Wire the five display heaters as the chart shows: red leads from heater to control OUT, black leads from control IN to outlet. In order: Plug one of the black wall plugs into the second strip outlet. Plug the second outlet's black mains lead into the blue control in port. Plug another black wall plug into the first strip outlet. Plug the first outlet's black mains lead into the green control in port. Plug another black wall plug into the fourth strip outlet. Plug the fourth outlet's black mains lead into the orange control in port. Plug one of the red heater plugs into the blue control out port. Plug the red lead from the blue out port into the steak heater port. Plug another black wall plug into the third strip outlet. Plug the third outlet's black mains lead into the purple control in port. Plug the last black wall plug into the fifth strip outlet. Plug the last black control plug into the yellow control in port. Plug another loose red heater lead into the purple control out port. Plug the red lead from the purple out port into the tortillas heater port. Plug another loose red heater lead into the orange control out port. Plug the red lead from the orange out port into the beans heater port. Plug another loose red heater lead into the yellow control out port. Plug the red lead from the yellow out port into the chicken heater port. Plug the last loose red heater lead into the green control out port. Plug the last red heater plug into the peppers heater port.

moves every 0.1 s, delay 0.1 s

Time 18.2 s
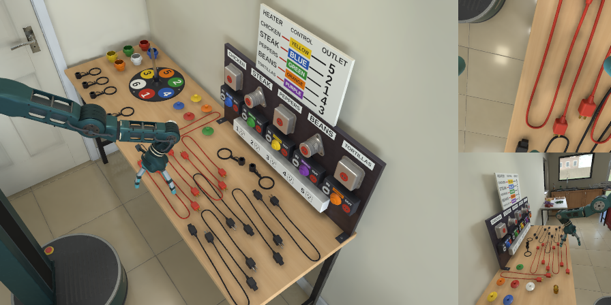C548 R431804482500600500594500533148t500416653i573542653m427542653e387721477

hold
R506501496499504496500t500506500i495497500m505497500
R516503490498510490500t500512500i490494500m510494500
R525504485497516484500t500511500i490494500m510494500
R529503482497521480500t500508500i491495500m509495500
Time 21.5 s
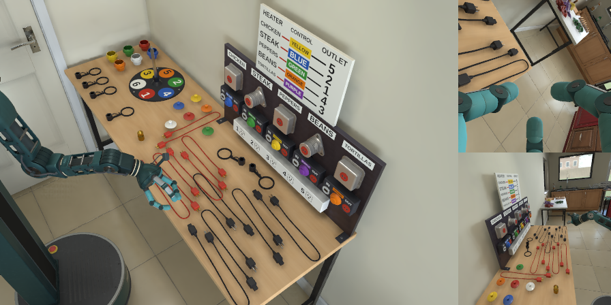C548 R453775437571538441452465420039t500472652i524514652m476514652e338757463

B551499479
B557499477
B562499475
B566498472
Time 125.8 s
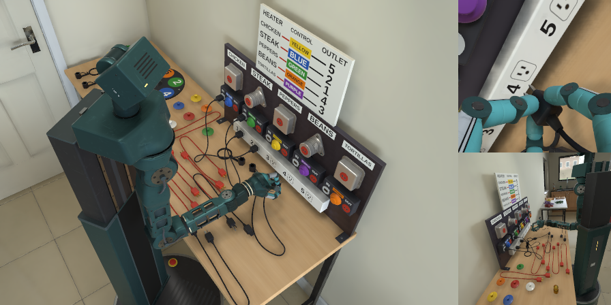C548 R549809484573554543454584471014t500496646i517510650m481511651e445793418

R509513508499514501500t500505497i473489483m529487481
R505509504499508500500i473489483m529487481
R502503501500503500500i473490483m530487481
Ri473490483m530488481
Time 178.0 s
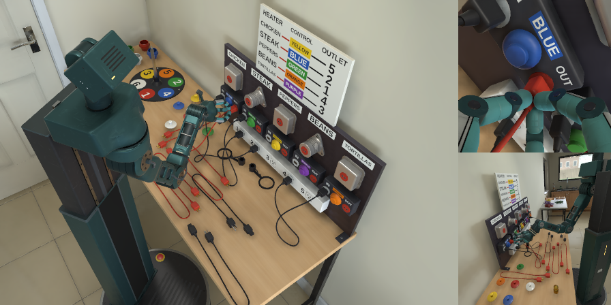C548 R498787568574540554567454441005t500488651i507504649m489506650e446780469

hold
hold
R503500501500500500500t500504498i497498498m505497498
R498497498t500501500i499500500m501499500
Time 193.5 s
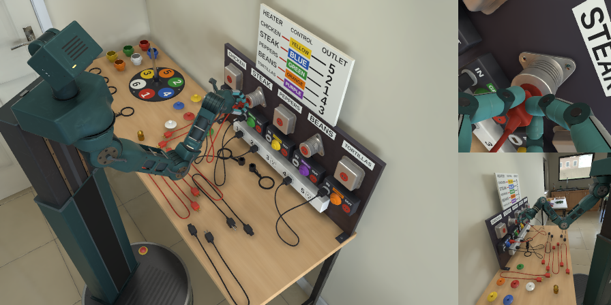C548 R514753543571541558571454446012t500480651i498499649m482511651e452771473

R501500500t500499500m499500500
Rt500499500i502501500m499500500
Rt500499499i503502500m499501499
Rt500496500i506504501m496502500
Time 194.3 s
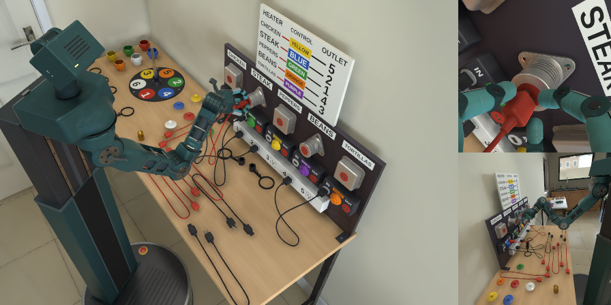C548 R514753543571541558571454446036t500469652i517510651m475515652e451771473

R494503496501502500500t500504500
R488507492501503500500m502499500
R485509490501504500500t500502500i501501500
R486509490501505499500t500502500i499500500m502499500
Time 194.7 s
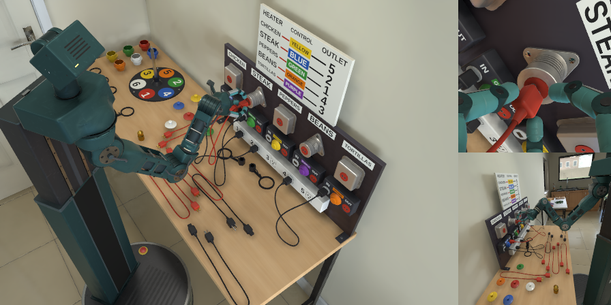C548 R510755541573540555568454443036t500473652i522513652m477514653e447775471

R491506494i497498499m504498499
R498502499500501500500t500505498i492496497m508495497
R501500501t500501500i499499500m502499500
Ri502501501m498501501
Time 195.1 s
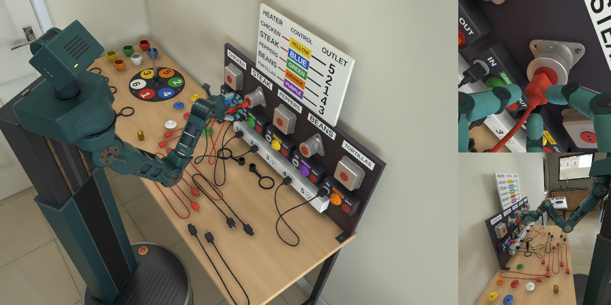C548 R508757539575539553566454441026t500477651i518510651m482510651e444777470

Rt500499501i502501502m499501501
Rt500506501i495497501m503498501
Rt500511500i492495500m504498500
Rt500505500i495497500m504497500
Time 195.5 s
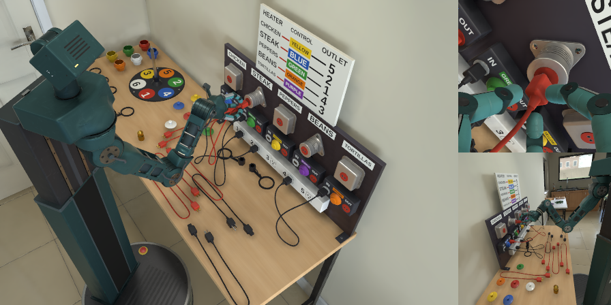C548 R508757539575539553566454441021t500481653i516509653m483510653e444777470

Rt500505500i496498500m505497500
hold
Rt500504499i495497498m504498498
Rt500501500i499499500m502499500
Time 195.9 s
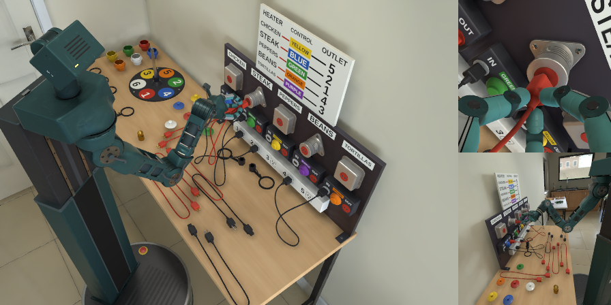C548 R508757539575539553566454441012t500486652i512507653m487507652e444777470

R501500500
R504499503
R508498506
R510498507m502499499
R512499508
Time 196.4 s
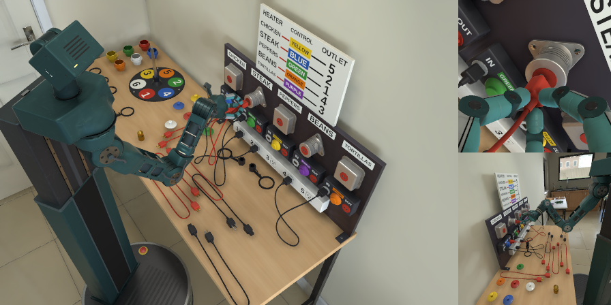C548 R509757540575540553567454441015t500484653i512507653m484509654e446775471

R513500508t500503499m505497498
R514500508m506497498
R515500507t500504499m507496498
R514499507t500505498m507496497
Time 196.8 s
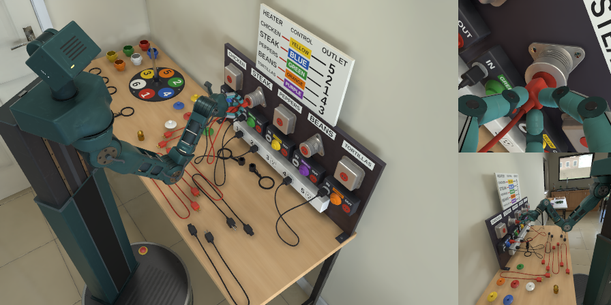C548 R509756541574541554567455442016t500483653i512507653m484509654e446775471

R514499508t500506498m508495497
R514499507t500507498
R512500505t500505498i498499499m507496497
R510501504t500507497i494497497m508495496
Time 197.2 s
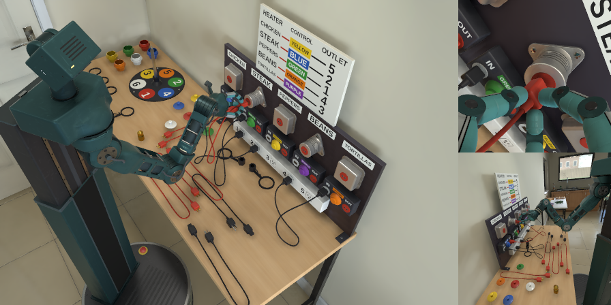C548 R509756541574541554568455442016t500482653i512507653m485509653e447774472

Rt500508496i492496496m510494495
Rt500508497
Rm509495496
hold
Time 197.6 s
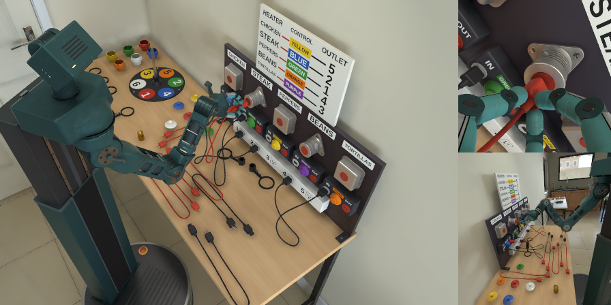C548 R509756541574541554568455442013t500482653i508505651m485509653e447775471

hold
hold
R505501501
R502501499
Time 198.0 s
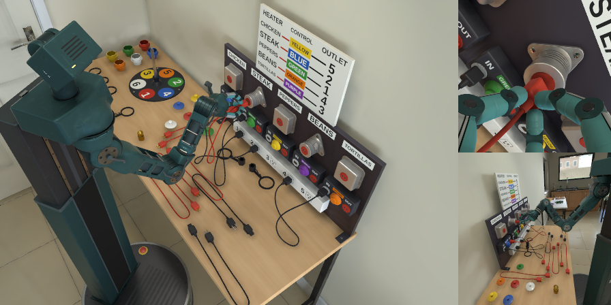C548 R509756540574540554567455441012t500482653i508504651m485509653e446775471

R505502502
R508501504
R511500506
R514500508
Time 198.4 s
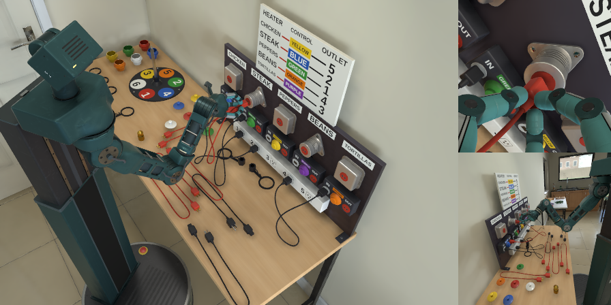C548 R509756540574540554567455441012t500483653i508504651m485509653e446775471

R515500507
R515500506
R515500507
R514499508
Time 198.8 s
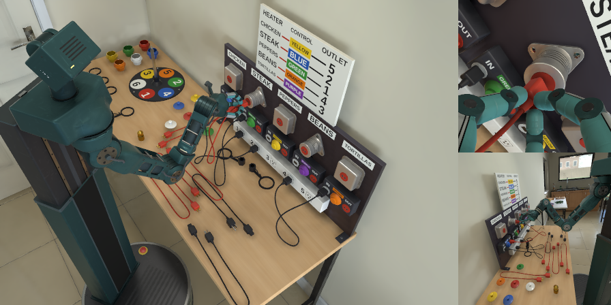C548 R509756541573541554568455442012t500482653i507504650m485509653e447774471

hold
R513501509
R514502508
R514502507
R512502505
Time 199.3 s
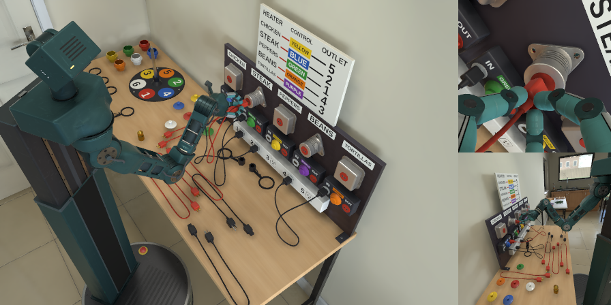C548 R509756541574541554568455442012t500482653i507504650m485509653e447774472

R510501504
R509501504
hold
hold
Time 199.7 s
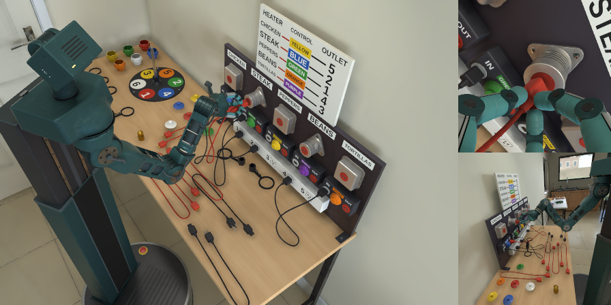C548 R509756541574540554567455442012t500482653i507504650m485509653e447775471

R505501502500501500500
R501500500500500500500t500506498i498499499m507496497
R500501500500500500500t500502499i499499499m502499499
Rt500499500i501500500m499500500
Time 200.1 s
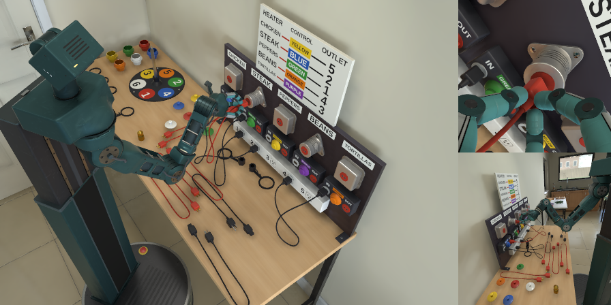C548 R509756540574541554568455442012t500483653i508504651m485509653e447775471

R500500500t500498500m499501500
Rt500497500i501501500m498501500
Rt500497500i502501500m498501500
Rt500494500i507504500m495503500
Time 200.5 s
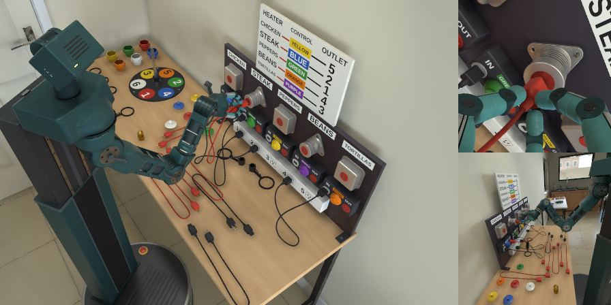C548 R509756540574541554567455442017t500480653i509505651m483510653e446775471

Rt500492500i512507501m493504500
Rt500495500i511507502
Rm497502500
Ri504502501
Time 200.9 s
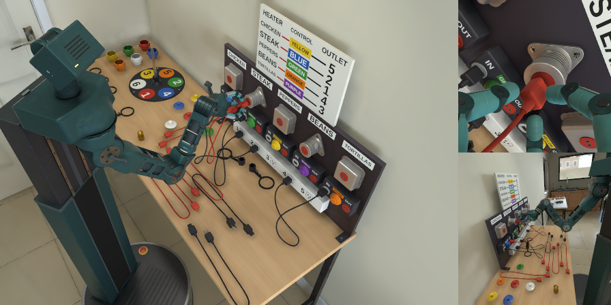C548 R509756540574541554567455442034t500473653i520511652m477513653e446775471

hold
R500500499
R497502496
R494503494501501499500t500502499i499499499m502499499
R495503496i499500500m502499500
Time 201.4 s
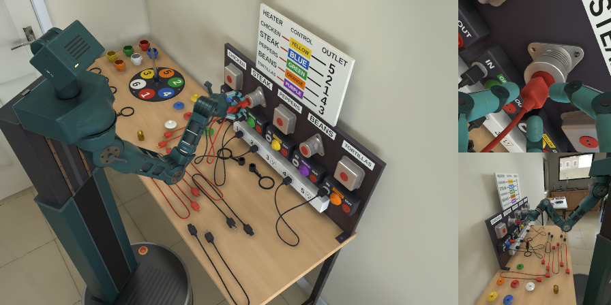C548 R508757539574541554567455441036t500473653i522513653m477513653e445776470

R499501499500500499500
R501500501t500501500
hold
hold
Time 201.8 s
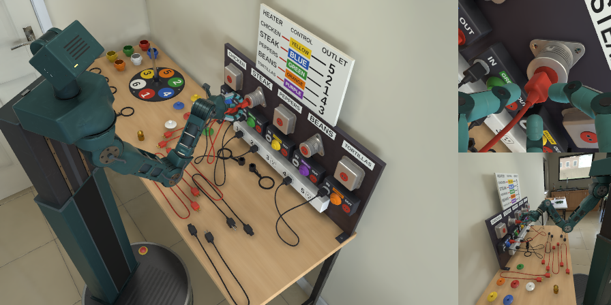C548 R508757539575539554566454441034t500475652i522513653m478512653e444777470

Rt500502500i497498500m503498500
Rt500508500i492496500m508495500
Rt500504500i497498499m502499499
Rt500504498i494496497m506496497
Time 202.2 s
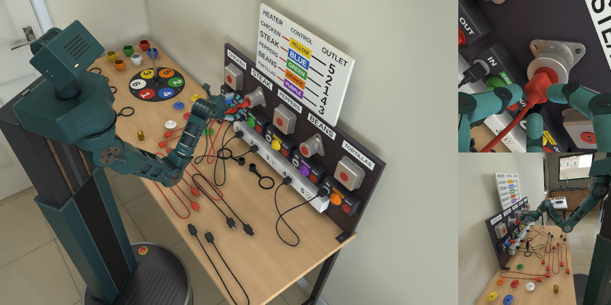C548 R508757539575539554566454441023t500480652i517510653m483510653e444777470

Rt500502500i498499500m503498500
Rt500503501i498499501
Ri498499501m502499501
Rt500502500i499500500m501500500
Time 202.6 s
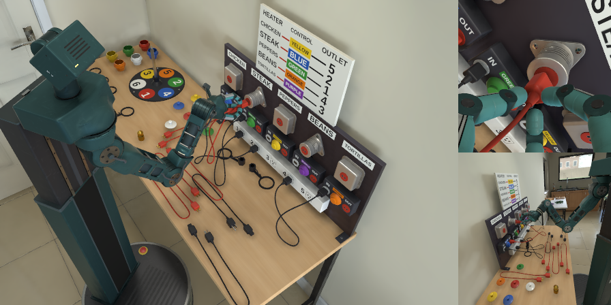C548 R508757539575539554566454441017t500482652i515509652m486508652e444777470

Rt500504498i495497498m505497498
Rt500507497i491495496m509495496
Rt500508496i489494494m511494494
Ri492495496
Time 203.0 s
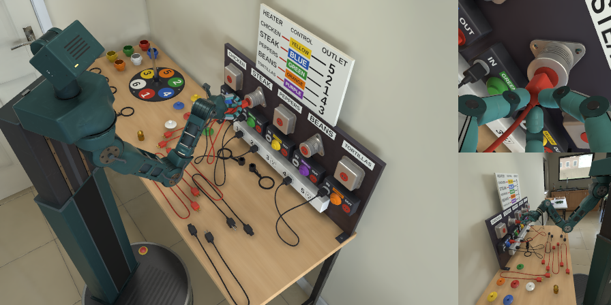C548 R508757539575539554566454441009t500486651i511506651m490506651e444777470

R501500500t500504498i495497497m505497497
R505499503
R509498506
R511499507t500505498i495497498m506496497
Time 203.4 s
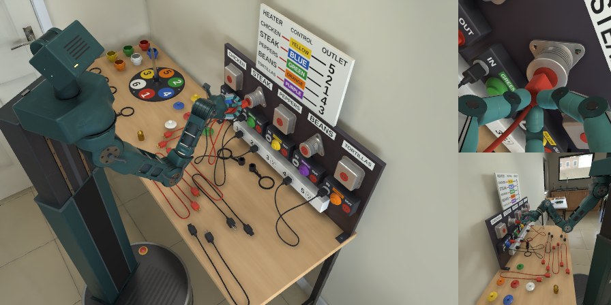C548 R508756539575539554567454441006t500486651i509505650m490506651e445776470

R513500509t500506498i495497498m508496497
R515501510t500506497i494497497m509495496
R516502511
R515503511
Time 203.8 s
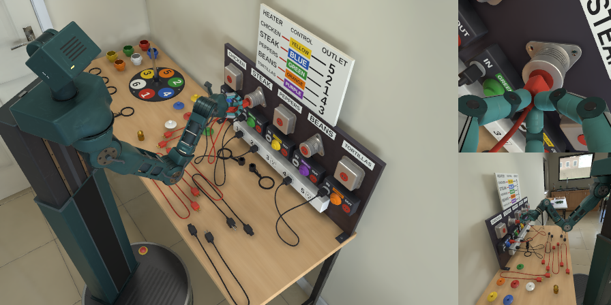C548 R509756540575540553567454441005t500487651i507504649m490506650e446775471

R512501509
R512500509
hold
R510501507
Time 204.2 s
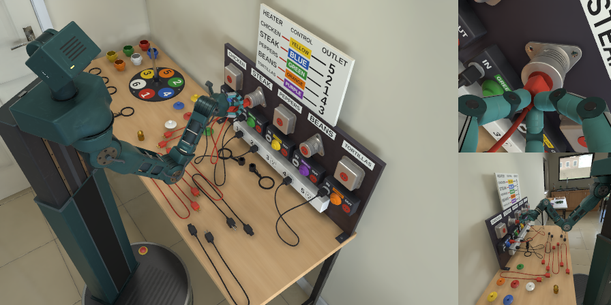C548 R510756540575540553567454441005t500487651i507504649m490506650e447774472

R507502505
hold
hold
hold
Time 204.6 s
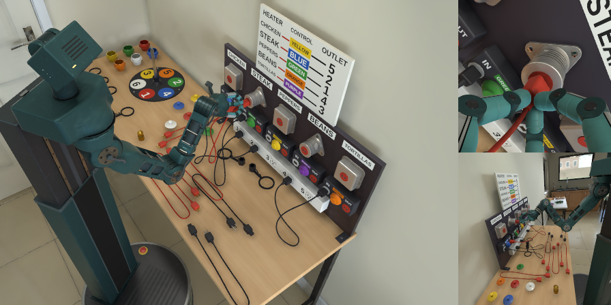C548 R510756540575540553566454441005t500487651i507504649m490506650e446775471

hold
hold
R502500502500500500500t500505498i496498498m506497498
R498497498t500501500i499499500m502499500
R494491495t500499500i501501500m499500500
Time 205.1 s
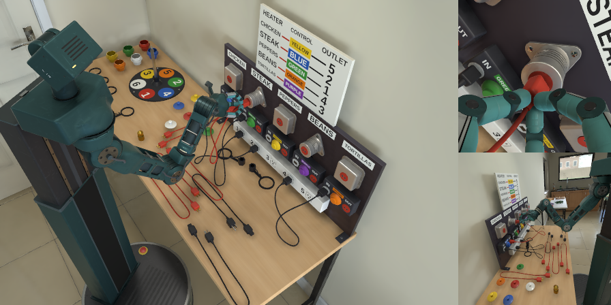C548 R510756540575540553566454441005t500486651i507504649m490505650e446775471

R490484492i503502500m499501499
R486479490t500497500i504502501m497502500
R486480491t500491500i511506502m491505501
R492488495t500488501i514508503m488507502
